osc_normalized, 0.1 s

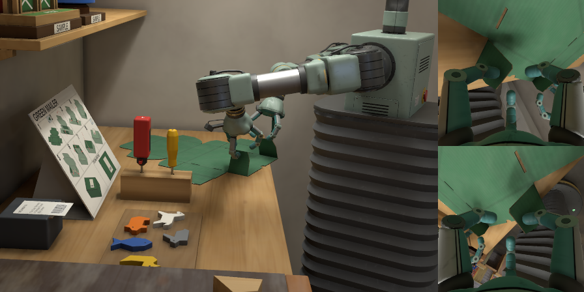R 443 -121 932, 4 45 -89, -90 -37 -22, 49, tips 0 -34 135, 26 15 135, -30 17 135. L 448 38 930, 4 -44 -89, 90 -37 22, 49, tips 0 34 135, 26 -15 135, -30 -17 135. Base. Camera -312 1636 1438, 45 -85 -27, -88 -48 5

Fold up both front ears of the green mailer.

[0.001, 0.036, -0.052, 0.000, 0.000, 0.000, 0.24, 0.000, 0.000, 0.000, 0.007, 0.003, -0.001, 0.000, 0.000, 0.000, -0.002, -0.040, -0.051, 0.000, 0.000, 0.000, 0.24, 0.000, 0.000, 0.000, 0.008, -0.004, 0.003, 0.000, 0.000, 0.000, 0.000, 0.000, 0.000]
